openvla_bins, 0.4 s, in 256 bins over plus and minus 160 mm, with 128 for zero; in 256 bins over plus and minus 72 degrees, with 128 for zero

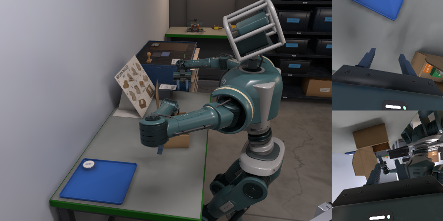R 100 -134 1686, 1 77 -64, 100 0 1, 40. L -27 162 1263, -19 86 48, 0 -49 87, 66. Base. Camera 863, -1 -88 -48

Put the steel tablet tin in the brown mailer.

128 128 128 128 128 128 93 44 151 111 128 131 129 154 128 128 128
